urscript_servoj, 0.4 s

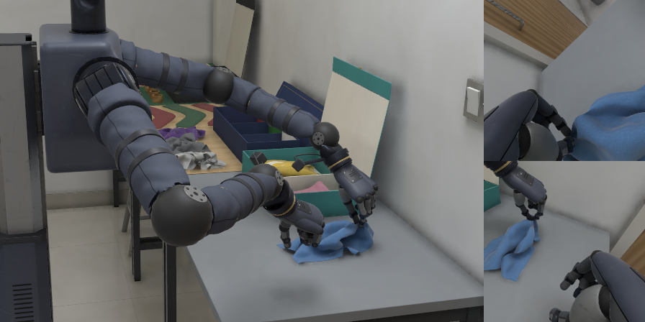R joints 29 68 -54 126 -144 46 -109, 457 -201 910, 2 38 -92, 100 1 2, 16, tips 15 25 125, 15 69 126, 6 43 74, -10 40 66, -21 39 59. L joints 75 9 -97 54 89 -34 -34, 671 -33 870, 25 8 -96, -31 95 0, 0, tips 16 -40 123, 16 -55 123, 7 -45 63, -10 -42 56, -22 -42 51. Torso joints 741. Base. Camera -38 -1567 1556, 25 92 -31, 97 -25 2
servoj([0.5106, 1.1781, -0.9452, 2.1937, -2.5101, 0.8059, -1.9069]) # right
rq_move(213) # right
set_thumb([0.015, 0.025, 0.125]) # right
set_index([0.015, 0.069, 0.126]) # right
set_middle([0.006, 0.043, 0.074]) # right
set_ring([-0.010, 0.040, 0.066]) # right
set_little([-0.021, 0.039, 0.059]) # right
servoj([1.3031, 0.1622, -1.6941, 0.9494, 1.5566, -0.5939, -0.5925]) # left
rq_move(255) # left
set_thumb([0.016, -0.040, 0.123]) # left
set_index([0.016, -0.055, 0.123]) # left
set_middle([0.007, -0.045, 0.063]) # left
set_ring([-0.010, -0.042, 0.056]) # left
set_little([-0.022, -0.042, 0.051]) # left
set_torso([0.741])
set_base([0.000, 0.000, 0.0000])

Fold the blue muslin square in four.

servoj([0.5124, 1.1672, -0.9484, 2.1951, -2.5251, 0.8262, -1.9052]) # right
rq_move(211) # right
servoj([1.2906, 0.1493, -1.6913, 0.9186, 1.5531, -0.5828, -0.6144]) # left
set_thumb([0.016, -0.048, 0.120]) # left
set_index([0.018, -0.047, 0.120]) # left
set_ring([-0.011, -0.042, 0.056]) # left
set_little([-0.021, -0.041, 0.052]) # left
set_base([0.000, 0.000, -0.0001])
